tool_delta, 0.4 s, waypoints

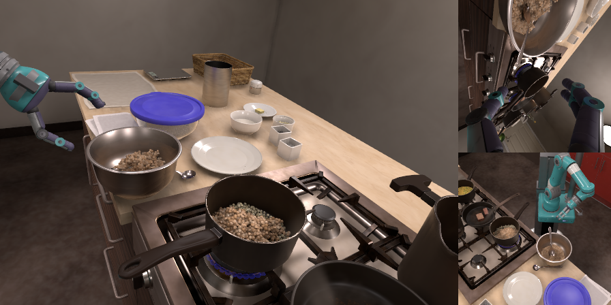R -237 260 487, 74 64 19, 34 -61 71, 80, tips 0 -47 122, 10 47 123, -10 47 123. Camera 1402, 6 51 86, 99 -12 0

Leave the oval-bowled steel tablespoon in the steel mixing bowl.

done
